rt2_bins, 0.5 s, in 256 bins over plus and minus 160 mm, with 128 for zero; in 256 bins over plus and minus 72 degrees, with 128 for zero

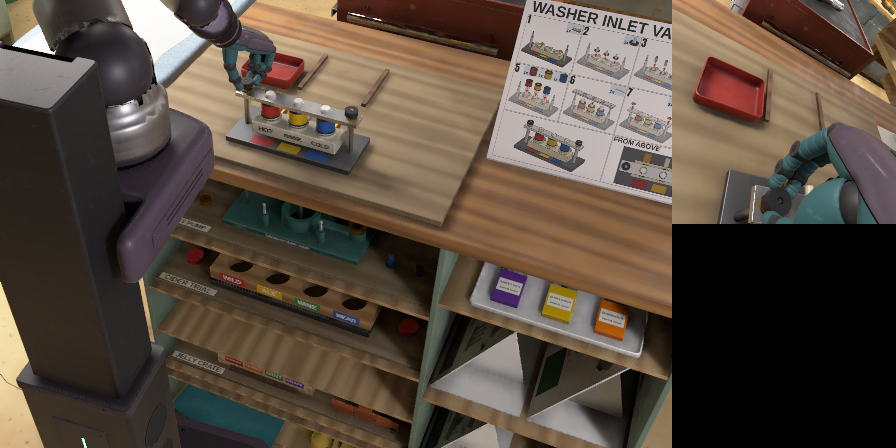R 507 7 1002, 0 1 -100, 90 -44 0, 16, tips 16 29 124, 24 61 125, 6 61 124, -10 43 56, -22 42 51. Base. Camera -692 -507 1856, 71 20 -68, 29 -96 3

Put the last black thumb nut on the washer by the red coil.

0 127 127 128 129 128 22 251 128 128 128 128 128 128 128 128 128 128 128 128 128 128 128 128 128 128
